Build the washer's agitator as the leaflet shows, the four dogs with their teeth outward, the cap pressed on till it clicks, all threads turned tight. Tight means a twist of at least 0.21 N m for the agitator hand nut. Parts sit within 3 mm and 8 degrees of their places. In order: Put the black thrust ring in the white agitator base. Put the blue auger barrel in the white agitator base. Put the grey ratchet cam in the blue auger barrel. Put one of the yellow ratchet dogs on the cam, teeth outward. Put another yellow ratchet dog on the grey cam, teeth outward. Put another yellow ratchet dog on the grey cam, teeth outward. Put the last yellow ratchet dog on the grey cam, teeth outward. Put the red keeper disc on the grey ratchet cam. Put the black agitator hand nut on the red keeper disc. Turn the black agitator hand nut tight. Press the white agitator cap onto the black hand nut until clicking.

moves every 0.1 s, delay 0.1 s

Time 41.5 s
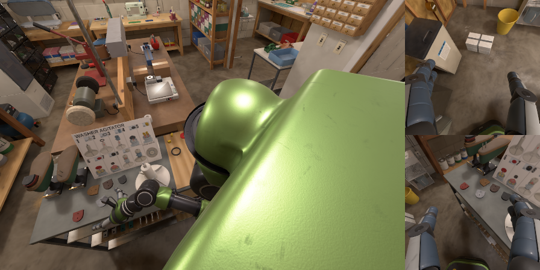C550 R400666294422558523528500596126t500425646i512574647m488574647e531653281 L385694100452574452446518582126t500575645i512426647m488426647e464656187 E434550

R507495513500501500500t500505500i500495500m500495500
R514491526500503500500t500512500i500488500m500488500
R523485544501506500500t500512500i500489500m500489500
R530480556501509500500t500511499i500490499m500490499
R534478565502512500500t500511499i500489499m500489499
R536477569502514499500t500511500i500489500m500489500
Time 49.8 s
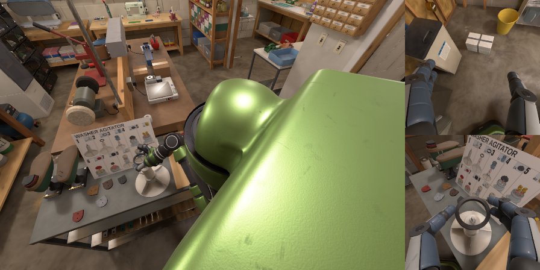C550 R422657348424557531530488595060t500460646i512535647m488540647e512656280 L385694100452574452446518582126t500575645i512426647m488426647e464656186 E434550

R501524501
R502537501
R502541501
R502540500
R502535500
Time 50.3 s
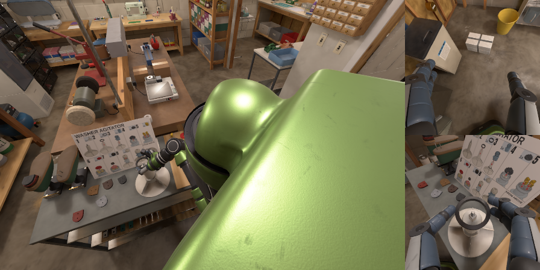C550 R422669348424556531530489595060t500460646i512535647m488540647e514655277 L385694100452574452446518582126t500575645i512426647m488426647e464656186 E434550

R502527500
R502521500
R501518500
R501518500
R501524500
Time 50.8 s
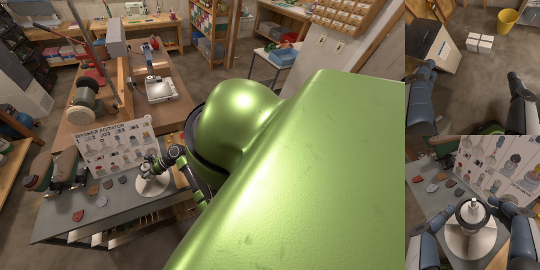C550 R422679349424556531530489595060t500460646i512535647m488540647e515655275 L385694100452574452446518582126t500575645i512426647m488426647e464656186 E434550

R501529500
R501535500
R501537500
R501535500
R501532500
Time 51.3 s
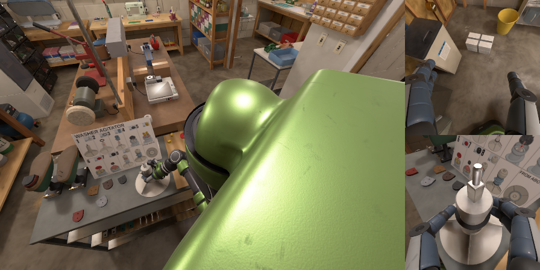C550 R422692348424556531530489595060t500460646i512535647m488540647e516655275 L385694100452574452446518582126t500575645i512426647m488426647e464656186 E434550

R501527500
R501522500
hold
R501507499
hold
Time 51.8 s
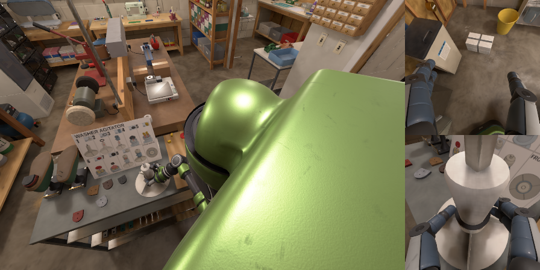C550 R422701349424556531530489595060t500460646i512535647m488540647e515655275 L385694100452574452446518582126t500575645i512426647m488426647e464656186 E434550

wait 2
Rt500503500m500495500
Rt500501500m500498500
Rt500499500i500501500m500501500
Rt500498500i500503500m500502500
Rt500496500i500504500m500503500
Rt500495500i500505500m500504500
Rt500489500i500514500m500512500
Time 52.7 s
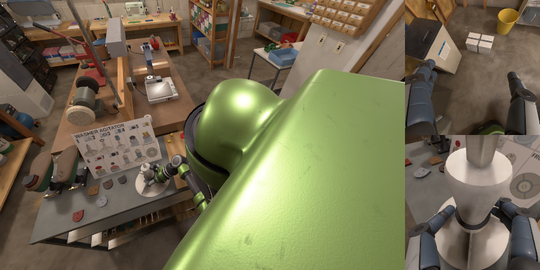C550 R422702348424557531530488595065t500458646i512538647m488542647e515655275 L385694100452574452446518582126t500575645i512426647m488426647e464656186 E434550

Rt500482500i500521500m500519500
Ri500519500m500515500
hold
hold
hold
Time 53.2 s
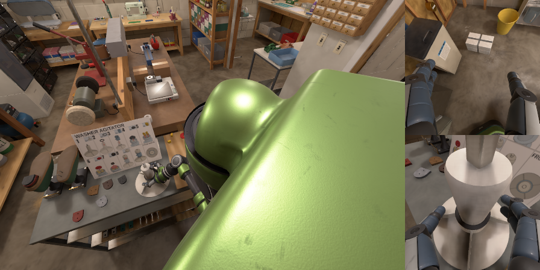C550 R422702348424557531530488595104t500439646i512560647m488560647e515655275 L385694100452574452446518582126t500575645i512426647m488426647e464656186 E434550

R502498500
R510493498
R519486495
R527480492499501500500
R530477491499502499500
R532477493499504498500
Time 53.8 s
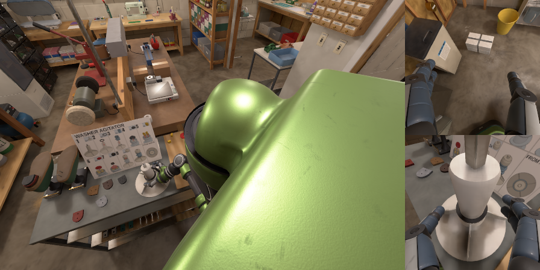C550 R426698347424557531531489595105t500438646i512561647m488561647e517655272 L385694100452574452446518582126t500575645i512426647m488426647e464656186 E434550

R534476498498508497500
R540473510497514496500
R547470522495521494500
R553468532494528493500
R556467539493533493500
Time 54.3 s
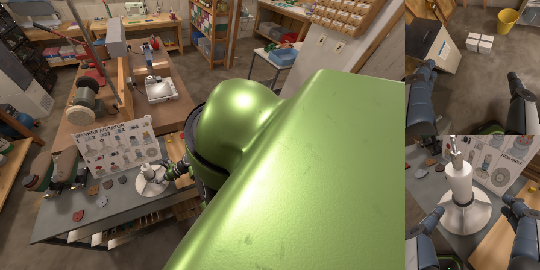C550 R441688348431561539543490590105t500438646i512561647m488561647e518653262 L385694100452574452446518582126t500575645i512426647m488426647e464656187 E434550

R556469541492537494500
R556471543492539495500
R555475544492540497500
R555477545493540499500
R556481548494540500500
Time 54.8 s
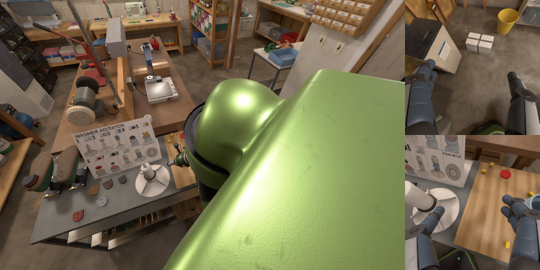C550 R464676365461571558580494560105t500438646i512561647m488561647e513652260 L385694100452574452446518582126t500575645i512426647m488426647e464656187 E434550

R558485550496540501500
R559493552497538502500
R558502550499535502500
R550516544500529502500
R540527535500523501500
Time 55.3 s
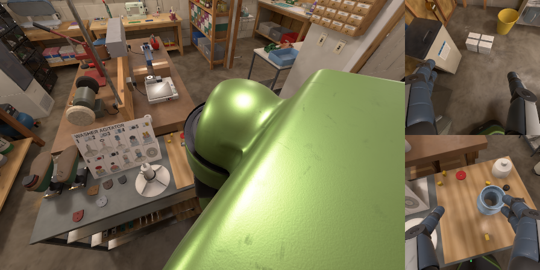C550 R488671384494575565599499511105t500438646i512561647m488561647e509654268 L385694100452574452446518582126t500575645i512426647m488426647e464656186 E434550

R526533523500517501500
R515532513501512500500
R506523505
hold
R501504500500501500500
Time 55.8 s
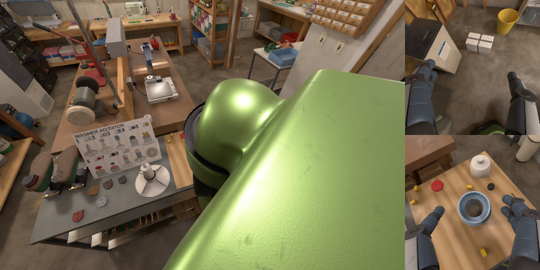C550 R499682394508575565599500487105t500438646i512561647m488561647e508655270 L385694100452574452446518582126t500575645i512426647m488426647e464656186 E434550

hold
hold
hold
R501509506
R502518510
R502526511
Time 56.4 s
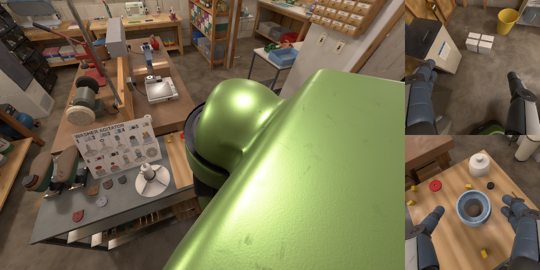C550 R499684394509575565599500487105t500438646i512561647m488561647e508655271 L385694100452574452446518582126t500575645i512426647m488426647e464656186 E434550

R502529507
R501526504
R500521501
R500513500
hold
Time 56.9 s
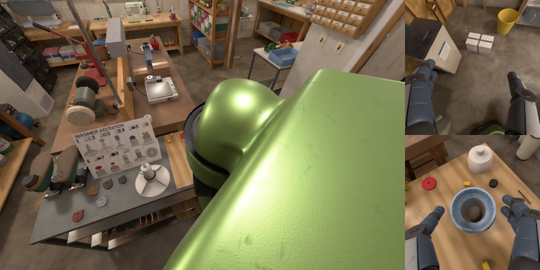C550 R500694397509575565599500487105t500438646i512561647m488561647e508655272 L385694100452574452446518582126t500575645i512426647m488426647e464656186 E434550

hold
hold
hold
Rt500508500i500493500m500493500
Rt500511500i500489500m500489500
Rt500511500i500489500m500489500
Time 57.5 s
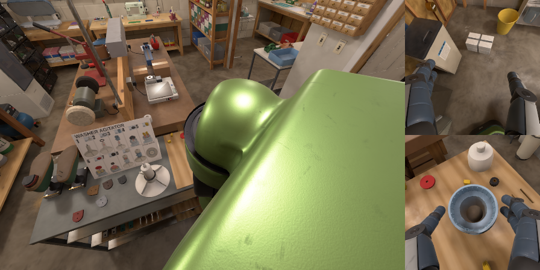C550 R500696397509575565599500487098t500442646i512558647m488557647e508655272 L385694100452574452446518582126t500575645i512426647m488426647e464656186 E434550

Rt500511500i500489500m500489500
Rt500501500i500499500m500499500
Rt500505500i500497500m500496500
Rt500511499i500493500m500491500
Rt500516499i500489500m500488500
hold
Rt500516498i500486499m500485499
hold
hold
Rt500516499
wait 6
R499485499500499500500
